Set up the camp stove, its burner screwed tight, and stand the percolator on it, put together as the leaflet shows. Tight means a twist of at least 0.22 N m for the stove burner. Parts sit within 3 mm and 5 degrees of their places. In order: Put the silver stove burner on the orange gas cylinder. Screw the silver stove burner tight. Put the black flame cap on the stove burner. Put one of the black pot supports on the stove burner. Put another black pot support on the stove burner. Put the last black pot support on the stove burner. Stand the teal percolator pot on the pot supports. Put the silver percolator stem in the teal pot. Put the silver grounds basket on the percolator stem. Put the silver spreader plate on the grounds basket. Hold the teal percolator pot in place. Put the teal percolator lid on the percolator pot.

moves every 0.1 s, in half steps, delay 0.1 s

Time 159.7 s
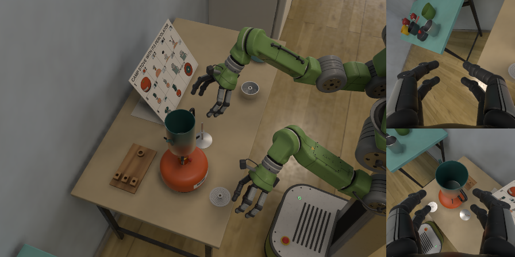C556 R507734438445578472454500589093t519443648i518553648m482551648r482448648e610723455 L531761356448567448491557582045t519531646i518470646m482470647r482530647e630740355

R523548533502510494500t500509499i500494499m500499499r500504499
R516554532501508496500t500510499i500491499m500495499
R507560533501508496500t500503500i500496500m500495500r500504500
R502564534502510497500t500503500i500495500m500493500r500507500
R497566533501510498500t500506500i500495500r500511500
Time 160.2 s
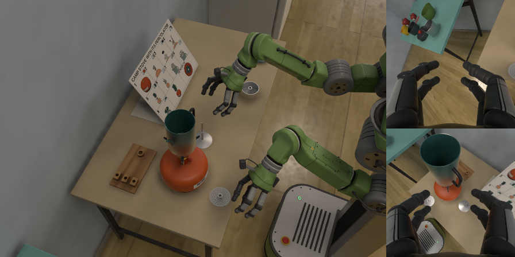C556 R511747446446581476461501592079t519453646i518548647m482549646r482449647e615728457 L530761356448567448491557582045t519531646i518470646m482470647r482530647e630740355

R495570534501510498500t500508500i500493500m500493500r500511500
R489574534501512498500t500508500i500489500m500490500r500510500 L503498500
R486576532501512498500t500508500i500493500m500493500r500506500
R483576532501510498500t500509500i500491500m500491500r500505500
R485576534501510498500t500506500i500493500m500493500r500507500
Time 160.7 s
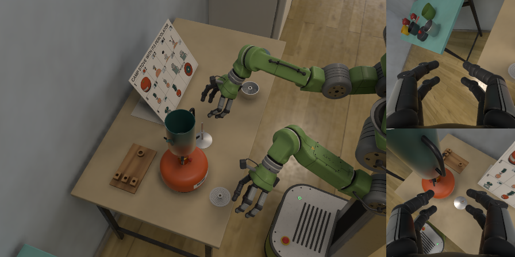C556 R508766455446582482470501595059t519462646i518538647m482538647r482463647e616735458 L531761356448567448491557582045t519531646i518470646m482470647r482530647e630740355

R485576534501510498500t500505500m500490500r500505500
R486576532503512500500t500507500i500493500m500493500r500507500
R484572531503510500500t500505500m500495500r500506500
R485566529502510501500t500505500i500494500m500495500r500506500
R490548520502508501500t500505500i500494500m500495500r500506500
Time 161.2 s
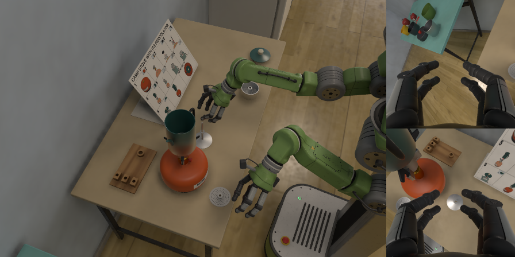C556 R503789465447584488480501598038t519473646i518528647m482527647r482472647e612740461 L531761356447567448491557582045t519531646i518470646m482470647r482530647e630740355

R496530512i500494500m500495500r500506500
R498510506t500504499i500492498m500493498r500508498
R503504502500502500500t500512496i500481493m500481493r500519493
Rt500502500i500496499m500496499r500504499
Rt500498501i500505502m500504502r500495502
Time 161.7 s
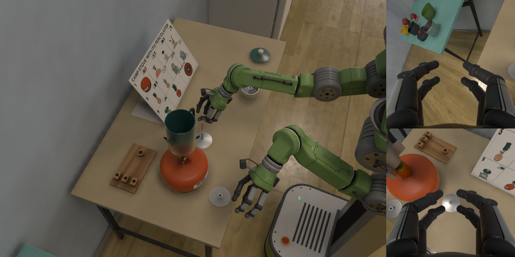C556 R502795468446584491483500599012t519484644i518512643m482513643r482487643e612741461 L531761356448567448491557582045t519531646i518470646m482470647r482530647e630740355

hold
Rt500497501m500506502r500494502
R500500500
hold
R501498498
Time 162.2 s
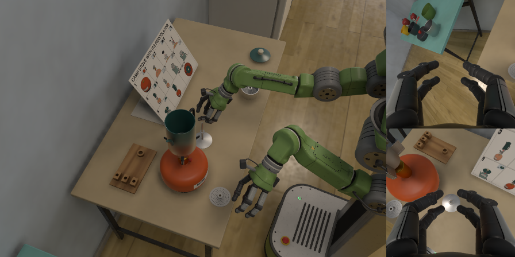C556 R502795468446584491483500599026t519479646i518521647m482521647r482479647e612741461 L531761356448567448491557582045t519531646i518470646m482470647r482530647e630740355

hold
hold
hold
R496518499
R490536497t500502500i500498500m500498500r500502500
R488540496t500504499i500494498m500494498r500506498
